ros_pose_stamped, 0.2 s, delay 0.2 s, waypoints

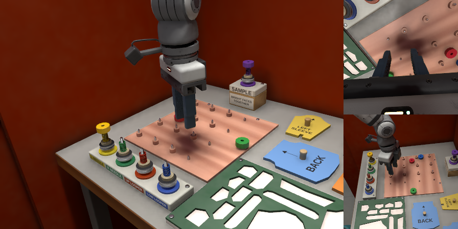R 549 -115 80, 0 0 -100, 81 58 0, 37. Base. Camera 7 -243 368, 86 25 -45, 23 -97 -9
pose: {position: {x: 0.5488, y: -0.1151, z: 0.0805}, orientation: {x: 0.457, y: 0.889, z: 0.002, w: 0.001}}
gripper: {position: 0.0371}
base: {forward: 0.0000, left: 0.0000, turn_left: 0.000}

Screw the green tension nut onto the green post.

pose: {position: {x: 0.5678, y: -0.2029, z: 0.0643}, orientation: {x: 0.345, y: 0.938, z: 0.000, w: 0.001}}
base: {forward: 0.0000, left: 0.0000, turn_left: 0.001}
